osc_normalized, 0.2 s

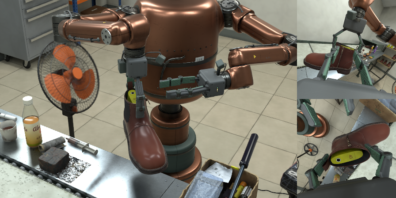R 598 -323 1203, 1 1 -100, 100 -1 1, 128. L 596 -208 1249, 5 -100 -1, -100 -5 3, 57. Camera 1707 -574 1906, -83 22 -51, 25 97 1

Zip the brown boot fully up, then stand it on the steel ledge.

[0.052, -0.096, -0.230, 0.003, -0.002, -0.029, -0.74, -0.013, 0.140, -0.002, 0.000, 0.000, 0.000, 0.13]
